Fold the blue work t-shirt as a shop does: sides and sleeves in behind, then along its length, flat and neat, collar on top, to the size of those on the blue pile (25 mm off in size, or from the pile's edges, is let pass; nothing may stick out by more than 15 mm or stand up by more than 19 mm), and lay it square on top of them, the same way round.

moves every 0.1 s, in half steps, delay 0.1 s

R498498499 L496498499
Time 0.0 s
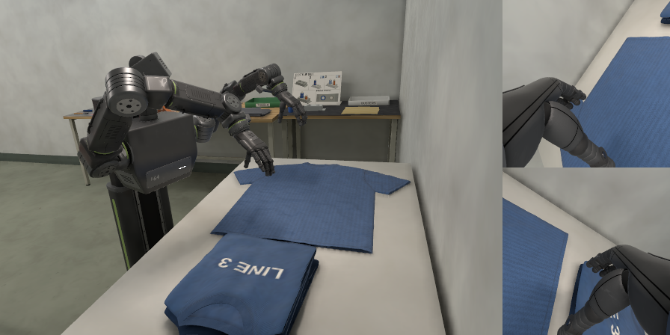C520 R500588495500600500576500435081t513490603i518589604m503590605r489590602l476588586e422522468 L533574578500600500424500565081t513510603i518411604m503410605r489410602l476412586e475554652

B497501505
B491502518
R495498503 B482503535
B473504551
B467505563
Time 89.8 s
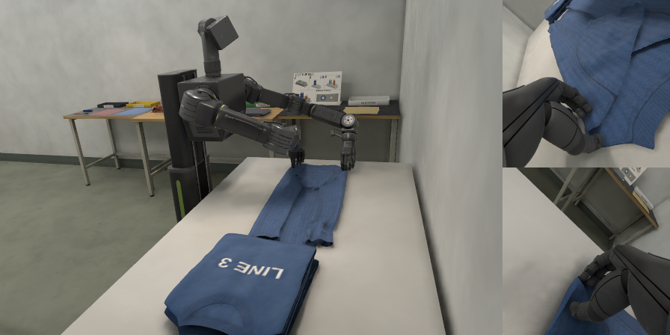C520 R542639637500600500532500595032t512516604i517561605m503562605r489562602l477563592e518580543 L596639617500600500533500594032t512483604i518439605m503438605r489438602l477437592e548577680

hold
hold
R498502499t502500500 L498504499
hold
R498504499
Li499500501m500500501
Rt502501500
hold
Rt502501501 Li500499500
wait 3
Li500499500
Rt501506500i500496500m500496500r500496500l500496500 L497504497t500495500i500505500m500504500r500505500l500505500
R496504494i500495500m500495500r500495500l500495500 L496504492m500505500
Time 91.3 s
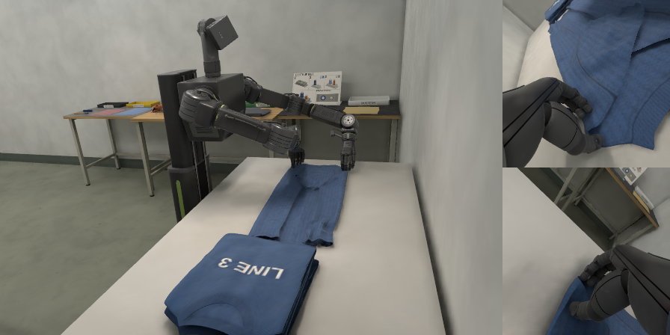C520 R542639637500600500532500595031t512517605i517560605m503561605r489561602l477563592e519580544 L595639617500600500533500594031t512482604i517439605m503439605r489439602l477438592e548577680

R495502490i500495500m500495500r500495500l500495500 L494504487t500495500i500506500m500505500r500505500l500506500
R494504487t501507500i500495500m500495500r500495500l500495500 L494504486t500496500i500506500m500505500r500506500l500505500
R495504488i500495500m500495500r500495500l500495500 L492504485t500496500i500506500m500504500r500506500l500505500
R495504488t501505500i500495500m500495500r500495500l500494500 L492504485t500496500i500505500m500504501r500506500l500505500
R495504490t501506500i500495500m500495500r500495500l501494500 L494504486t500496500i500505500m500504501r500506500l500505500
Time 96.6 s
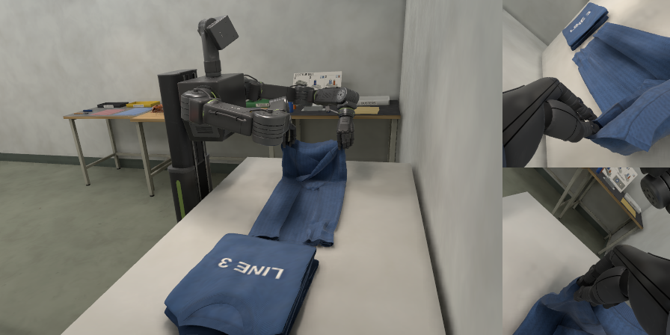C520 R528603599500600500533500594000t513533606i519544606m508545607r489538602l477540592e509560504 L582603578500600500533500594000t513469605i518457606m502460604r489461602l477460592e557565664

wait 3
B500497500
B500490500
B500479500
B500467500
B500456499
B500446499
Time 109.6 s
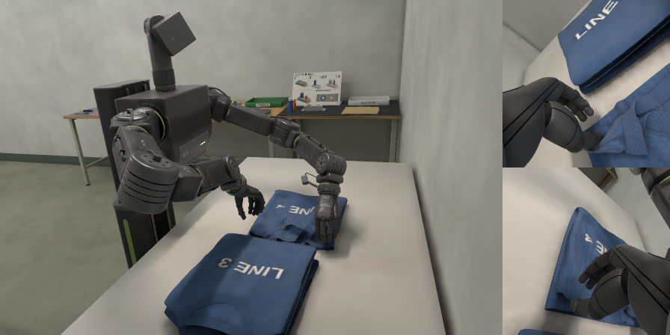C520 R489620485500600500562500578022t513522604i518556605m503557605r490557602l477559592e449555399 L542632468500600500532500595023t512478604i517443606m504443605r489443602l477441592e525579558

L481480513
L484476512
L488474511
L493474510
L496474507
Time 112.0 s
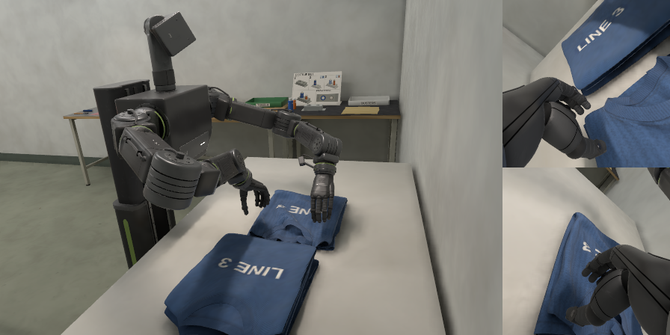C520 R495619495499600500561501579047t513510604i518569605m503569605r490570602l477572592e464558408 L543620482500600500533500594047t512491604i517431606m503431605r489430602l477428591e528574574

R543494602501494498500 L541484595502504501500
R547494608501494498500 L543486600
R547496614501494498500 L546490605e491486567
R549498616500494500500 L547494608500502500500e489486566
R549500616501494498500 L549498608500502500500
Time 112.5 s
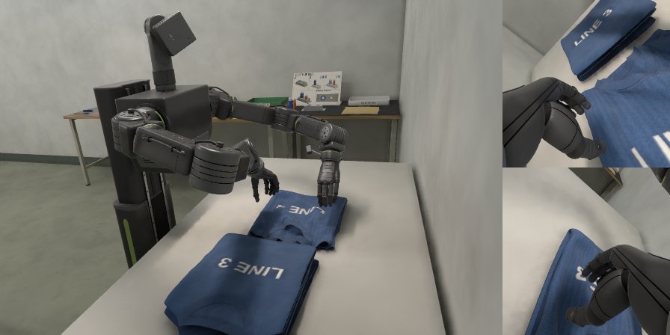C520 R504618515500600499558501581047t513510604i518569605m503569605r490570602l477572592e482559426 L551618500500600500535500594048t512491604i517431606m503431605r489430602l477428591e527571587

R549504615501494498500 L548502606500502500500
R547506610501494498500 L547504603
R545508603503494499500 L545506596502502501500
R541510595 L541508589502502501500
R538510586503496499500e521522585 L537510581
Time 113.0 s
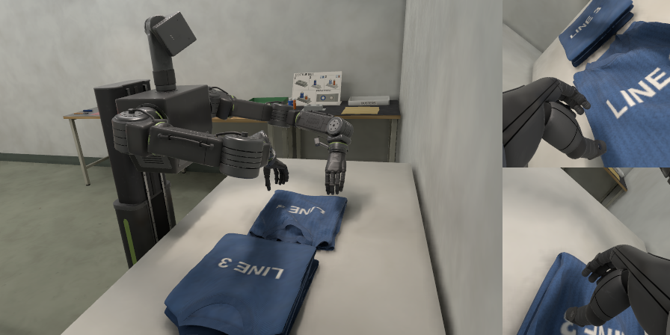C520 R514619537499600499555501584047t513510604i518569605m503569605r490570602l477572592e492560446 L561619520500600500536500593048t512491604i517431606m503431605r489430602l477428591e524570597

R534510576501496498500e512538575 L532510571500502500500e496488520
R529510566501496498500e503548564 L527510561e500482515
R523508552e498548552 L522510549500502500500e501482509
R516508537501498498500e496540539 L516506537
R508504521 L510504522
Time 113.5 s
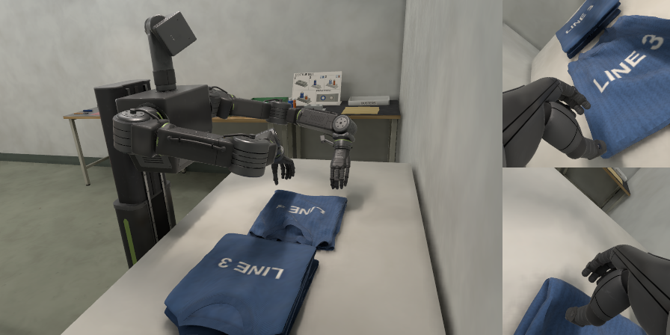C520 R520621551500600499553501585047t513510604i518569605m503569605r490570602l477572592e494566458 L567621533499600500537501593048t512491604i517431606m503431605r489430602l477428591e523568601

hold
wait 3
R498500499
hold
L497498497
hold
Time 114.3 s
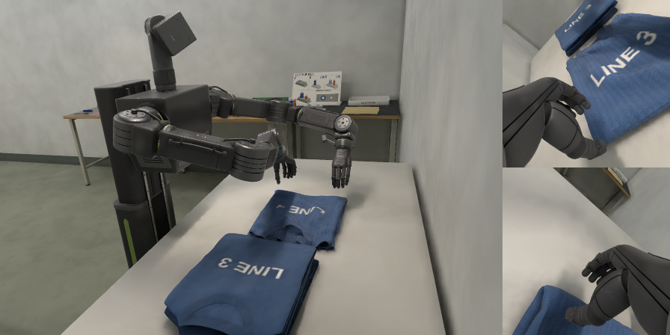C520 R521622554500600499552500585047t513510604i518569605m503569605r490570602l477572592e493569461 L569621536499600500538500593048t512491604i517431606m503431605r489430602l477428591e523568601

hold
R498502499t500497500i500503500m500502500r500502500l500502500e497510501 L497502497t500502500i500498500m500498500r500498500l500499500
R498506499e495518503 L497506495
R496512499499500502500t500498500i500502500e492528504 L496512492m500498500
R496516499497500501500e490530505 L497516491498500499500l500499500
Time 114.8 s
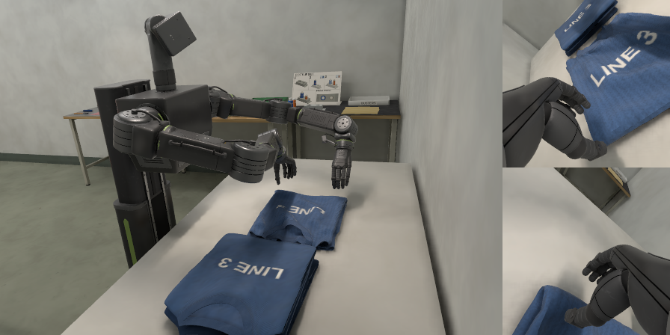C520 R521622554500600499552500585051t513507604i518572605m503571605r490572602l477574592e493570461 L569622535499600500538500593051t512492604i517429606m503429605r489429602l477427591e523568601

R496522499e489534507 L495522490
R496528499496500501500e489534509 L495526488496502501500
R496532501e488536511 L495532488496502501500
R496534501496500501500e487536513 L497534489496502501500
R497534501 L496534492
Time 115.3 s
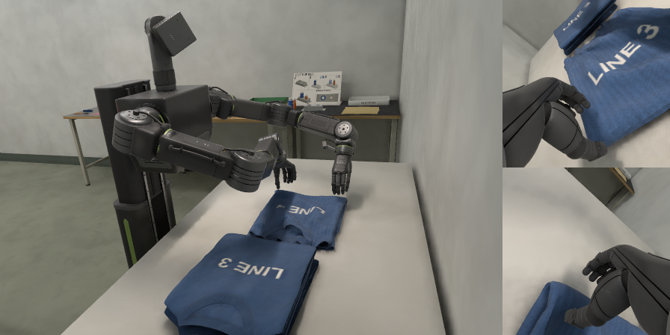C520 R521627554499600497552503585052t513507604i518572605m503571605r489572602l477574592e491577462 L568627533499600498538502592051t512493604i517429606m503429605r489428602l477426591e523570599

R498536499496502501500 L496536494496500501500
R498534499 L497534497496500501500
R498532499497502501500 L497534497
R496530499497500501500 L497530497496502501500
R496526499497500501500 L497526497
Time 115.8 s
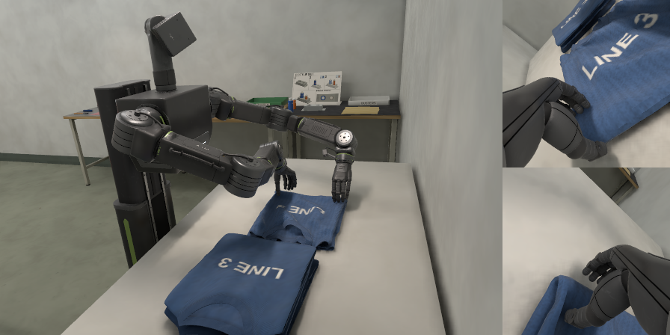C520 R521634554498600495553505585052t513507604i518572605m503571605r489572602l477574592e489581464 L568634532498600495539505592051t512493604i517429606m503429605r489428602l477426591e522574597

R498520499 L498520499
R498514499 L496516499
hold
L498504499
hold
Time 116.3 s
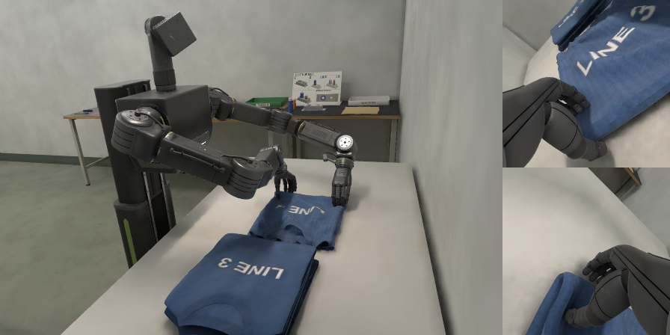C520 R521638554498600494553506585052t513507604i518572605m503571605r489572602l477574592e489583465 L568638532498600494539506592051t512493604i517429606m503428605r489428602l477426591e522577595

hold
hold
Li500499499
hold
R497498497
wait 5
R498500499 L496500499
R499502497 L496502499
R499504497
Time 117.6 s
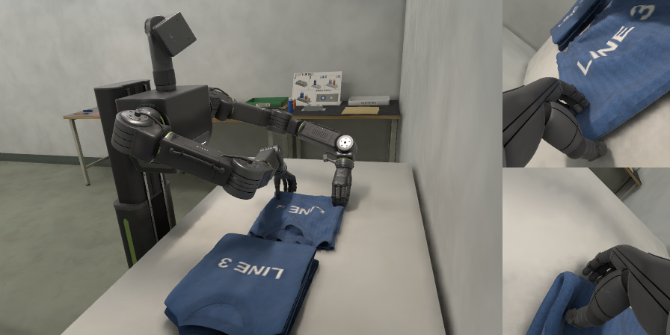C520 R521638553498600494553506585052t513507604i518572605m503571605r489572602l477574592e489583465 L568638532498600494539506592052t512493604i517428605m503428605r489428602l477426591e522577595

R497506497 L498502499
R496506499 L498502499i500500501
R496506499 L498504499
Rt500499500
hold
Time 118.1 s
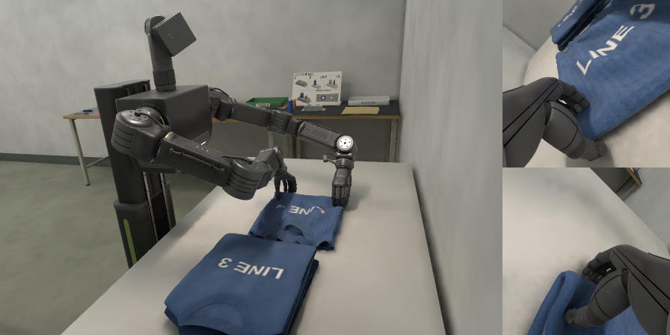C520 R521639553498600494553506585051t512507604i518572605m503571605r489572602l477574592e489583465 L568639532498600494539507592052t512493604i517428605m503428605r489428602l477426591e522577595

R499504497 Li501500500
L496504499
R499504497500500500500
hold
Lm500501501r501499500
L498504499
R498504499
hold
Lr499500500
Rt501499501
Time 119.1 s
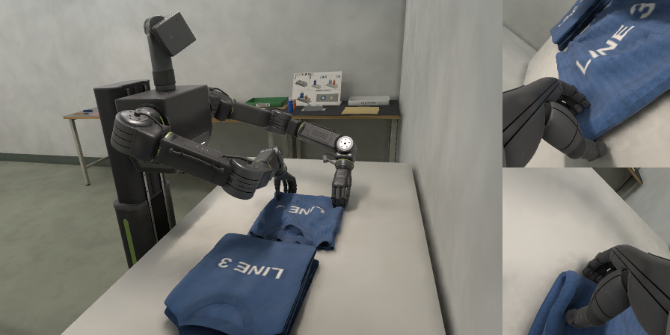C520 R521639553497600493553507585052t512507604i518572605m503571605r489572602l477574592e489583465 L568639532498600493539507592051t512493604i518429606m503428606r490428602l477426591e522577595

L498506499i500499500m500501500
hold
Li500499499
hold
Rt501498500
hold
Rt501498499 Li500498500
Li500498501
Ri500499500m500499500r500499500 Lt500499500i500501501r500501500l500501500
R496504494t500505500i500495500m500495500r500495500l500496500 L495504496t500495500i500506500m500505500r500505500l500506500
R492502491t500506500 L493504489i500505500l500506500
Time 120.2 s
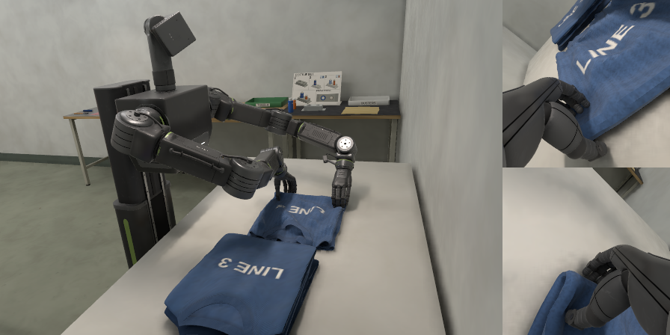C520 R521639553497600493553507585052t513507604i518572605m503571605r489572602l477574592e489583465 L568639532498600493539507592052t512493604i518429605m503428605r489428602l477427591e522577595

R492502487t500506501i500495501m500495500r500495500l500496500 L492504487t500495500i500505500m500505500r500505500l500506500
R492502487t500505501i500495501m500495500r500495500l500496500 L492504485t500496500i500505500m500505500r500505500l500506500
R492504487t501504500i500495500m500495500r500495500l500496500 L492504485t500496500i500505500m500504500r500505500l500506500
R491504489t500504500i500494499m500495500r500495500l500496500 L492504485t500496500i500505500m500504500r500505500l500506500
R491504489t500504500i500493500m500495500r500495500l500496500 L492504485t500496500i500504501m500504501r500505500l500505500
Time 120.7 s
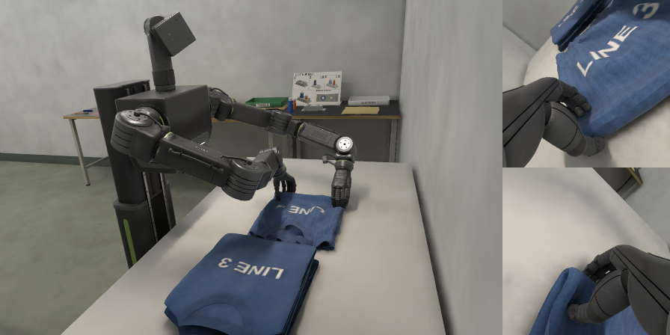C520 R520639552497600493553507585037t512514604i518564606m503563605r489564602l477567592e489583463 L567639530498600493539507592037t512486604i518436605m503436605r489436602l477437591e522578594

R493504489m500494500r500495500l500496500 L492504487t500496500i500504501m500504501r500505500l500505500
R493504489t501503501i500495500m500494500r500495500l500496500 L492504487t500495500i500504500m500504501r500505500l500505500
R495504490t501503500i500493499m500494499r500495500l500496500 L493504489t500495500i500505500m500504500r500505500l500505500
R495504490t501503500i500493499m500494499r500495500l500496500 L493504489500500500500t500494500i500505500m500504500r500505500l500505500
R495504490t501504501i500494500m500494500r500495500l500495500 L493504489t500494499i500504500m500504500r500505500l500505500
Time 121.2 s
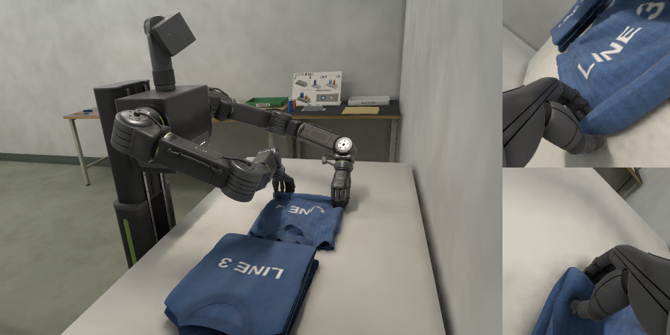C520 R519639550497600493553507585023t512520604i518556606m503556606r489557602l477561592e488583461 L566639528498600494539507592027t512483605i517444605m503443605r489444602l477445592e522578594

R494504492t500503500i500495500r500495500l500495500 L495504490t500494500i500504500m500504501r500505500l500505500
R494504492t500503500i500494500m500494500r500495500l500494500 L494504492t500494500i500504500m500504501r500505500l500505500
Rt500504500i500493499m501493499r500495500l500494500 Lm500504501r500505500l500505500
R496504494i500492499m501493499r500495500l500494500 L496506494t500492499i500504500m500505500r500505500l500505500
Rt500501500i500492499m500493499r500494500l501494500 L497506497t499497499i500504500m500505500r500505500l500505500
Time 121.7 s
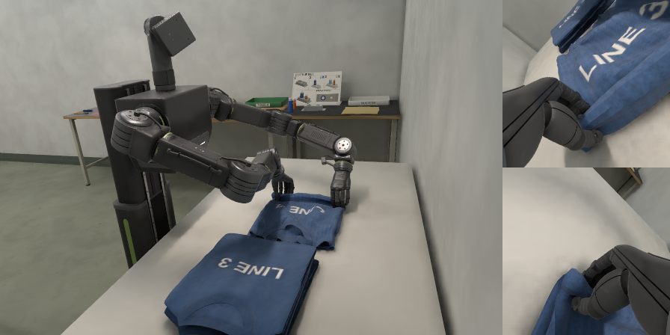C520 R518639549497600494553507585014t512523604i518549606m503550606r489550602l476552592e488583460 L566639526498600493539507592015t513478605i517450605m503450605r489451602l477452592e522578593

Ri500492499m500493499r500494500l501494500 Lt499497499i500504500m500505500r500505500l500505500
Rt500501500i500492498m500493499r500494499l501494500 Li500505500m500506500r500506500l500505500
R499504497i499492498m500492499r500493499l500494499 Li500505500m500501500r500506500
Rt501507499i499496499m500497499r500494499l500494499 Li500506499
Rt502521495i498489496m501494497 L499506502i500507498
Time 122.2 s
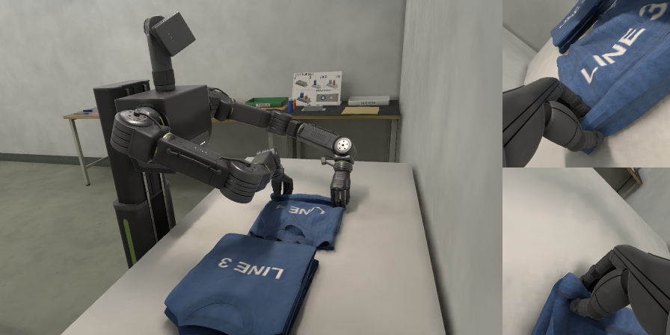C520 R518639549497600494553507585010t512519605i518542606m503543607r489542603l477543592e488583460 L565638526498600493539507592013t513480605i518455606m503454606r489460603l476460592e522578593

Rt503533487i498483492m501492494 Lt500487497m500504499
Rt504539482i498481490m501490494 Lt501474492i499512495m501507497
Lt503463484i498518491m501510495
Ri498481490m502490495 Lt503464483i498519490m501510495
Rt504537482
